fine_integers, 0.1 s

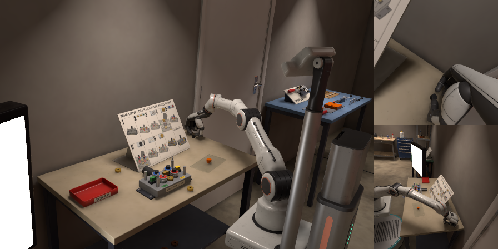R 783 -422 9, 0 0 -100, 99 -17 0, 12, tips 24 43 155, 25 90 157, 9 62 105, -14 57 94, -30 55 85. Base. Camera -326 1218 794, 55 -77 -34, -80 -60 6
78266,-42188,859,24027,20236,62,1173,2385,4285,15453,2504,9014,15659,873,6160,10534,-1403,5687,9402,-3005,5517,8474,0,0,0

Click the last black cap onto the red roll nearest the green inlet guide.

78266,-42196,561,24013,20222,61,1166,2389,4291,15453,2498,8969,15651,864,6177,10564,-1408,5693,9423,-3017,5531,8406,0,0,1
